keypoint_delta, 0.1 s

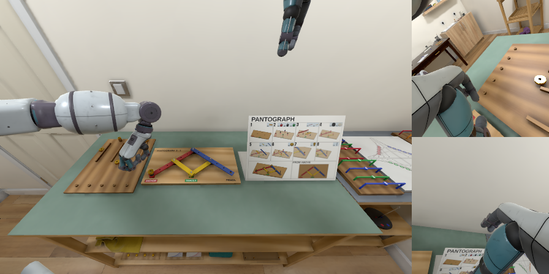R 208 41 433, 0 100 0, 45 0 89, 119, tips 21 -14 152, 30 130 154, 6 130 155. L -305 493 406, 0 100 2, 49 -2 87, 20, tips 24 -30 133, 25 -86 135, 9 -54 90. Base. Camera 569, 0 63 77, 100 0 0

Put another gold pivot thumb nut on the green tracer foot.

R500500501500500499499500500t500500500i500500500m500500500 L447499525487499500512499500t500500500i500500501m500500502 B500500500
